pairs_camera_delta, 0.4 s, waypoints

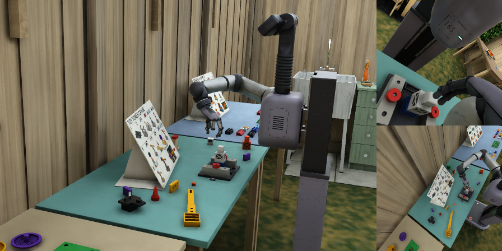R 107 33 1874, -5 97 25, 71 21 -67, 45, tips 13 10 104, 20 68 105, 6 68 106, -8 34 55. Base. Camera 651, 4 -97 -25

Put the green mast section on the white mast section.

position x=-52 y=-19 z=+67 rotation rx=-1.6 ry=+37.3 rz=+9.1 grip=+1 thumb thumb_x=+0 thumb_y=+0 thumb_z=+0 index index_x=-1 index_y=+0 index_z=+0 middle middle_x=+0 middle_y=+0 middle_z=+0 ring ring_x=+0 ring_y=+0 ring_z=+0 | base forward=+0 left=+0 turn_left=+0.0
